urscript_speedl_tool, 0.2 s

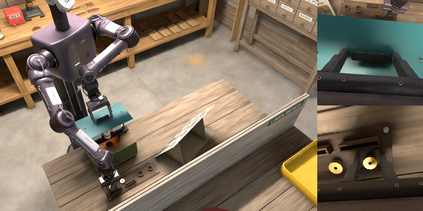R -284 1488 749, 0 100 0, -88 0 -47, 40. L -321 1177 1007, 23 91 -36, -84 0 -54, 92. Base. Camera 2231, -1 73 68, 100 1 0

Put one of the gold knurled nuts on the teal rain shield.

speedl(in_tool([0.000, 0.000, 0.000, 0.00, 0.00, 0.00]), a=5) # right
rq_move(255) # right
speedl(in_tool([0.000, 0.000, 0.000, 0.00, 0.00, 0.00]), a=5) # left
rq_move(41) # left
set_base([0.000, 0.000, 0.00])
